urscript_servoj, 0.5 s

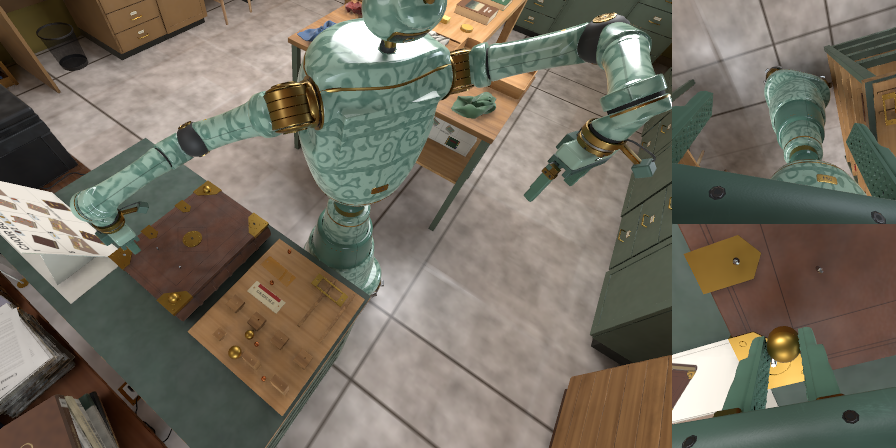R joints -45 41 68 71 91 -107 -143, -4 -730 117, 0 0 -100, 90 43 0, 25. L joints 134 35 -113 91 161 -114 88, 444 194 508, 1 0 -100, 0 -100 0, 110. Torso joints 487. Base. Camera 638 -447 1008, -46 29 -84, 41 91 8
servoj([-0.7789, 0.7106, 1.1935, 1.2375, 1.5943, -1.8710, -2.4982]) # right
rq_move(198) # right
servoj([2.3437, 0.6105, -1.9682, 1.5861, 2.8129, -1.9906, 1.5288]) # left
rq_move(0) # left
set_torso([0.487])
set_base([0.000, 0.000, 0.0000])

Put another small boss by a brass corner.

servoj([-0.6834, 0.8310, 1.1522, 0.9503, 1.5276, -1.7726, -2.6773]) # right
rq_move(255) # right
servoj([2.3438, 0.6114, -1.9682, 1.5868, 2.8127, -1.9907, 1.5288]) # left
set_base([0.000, 0.000, 0.0003])
